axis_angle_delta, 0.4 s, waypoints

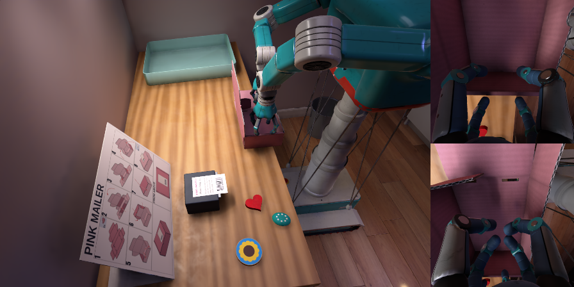R 365 -80 85, 1 12 -99, -68 73 8, 19, tips 0 -20 117, 12 0 114, 0 13 114, -13 0 114. L 391 67 93, 0 1 -100, -70 -71 -1, 62, tips 0 37 123, 37 0 124, 0 -39 125, -39 0 125. Base. Camera 605 751 795, -2 -66 -75, -99 9 -6

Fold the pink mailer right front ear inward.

right position: -3.8 -4.3 1.7; rotation: -0.06 0.06 -1.00 29.6; gripper: 7.0; thumb: 0.0 -2.1 0.6; index: 3.0 0.0 0.9; middle: 0.0 2.9 0.9; ring: -2.9 0.0 0.9
left position: -0.9 -4.1 -3.4; rotation: -0.14 0.19 -0.97 0.5; gripper: 6.1; thumb: 0.0 0.0 0.0; index: 0.0 0.0 0.0; middle: 0.0 0.2 -0.1; ring: 0.1 0.0 -0.1
base: 0.0 0.0 0.0
